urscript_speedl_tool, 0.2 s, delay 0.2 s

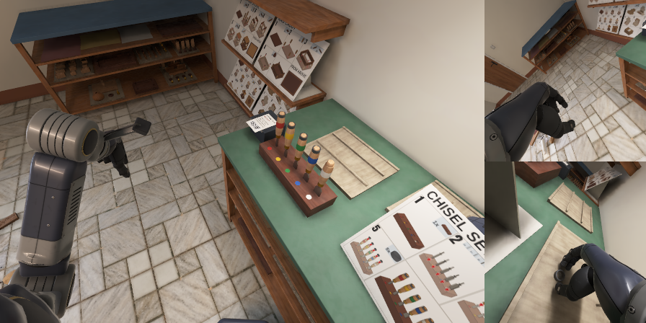R 629 681 261, 0 100 0, -38 0 93, 34, tips 15 22 124, 24 71 125, 7 71 125, -10 40 66, -22 39 60. L -290 443 363, 0 100 0, 38 0 -92, 17, tips 15 -25 125, 15 -69 126, 6 -43 74, -10 -41 66, -21 -39 59. Base. Camera 715, 0 76 65, 100 0 0

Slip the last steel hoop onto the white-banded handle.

speedl(in_tool([0.002, 0.000, 0.003, 0.00, 0.00, 0.00]), a=5) # right
rq_move(166) # right
set_thumb([0.000, 0.000, 0.000]) # right
set_index([0.000, 0.000, 0.000]) # right
set_middle([0.000, 0.000, 0.000]) # right
set_ring([0.000, 0.000, 0.000]) # right
set_little([0.000, 0.000, 0.000]) # right
speedl(in_tool([0.000, 0.000, 0.000, 0.00, 0.00, 0.00]), a=5) # left
rq_move(211) # left
set_thumb([0.000, 0.000, 0.000]) # left
set_index([0.000, 0.000, 0.000]) # left
set_middle([0.000, 0.000, 0.000]) # left
set_ring([0.000, 0.000, 0.000]) # left
set_little([0.000, 0.000, 0.000]) # left
set_base([0.000, 0.000, 0.00])
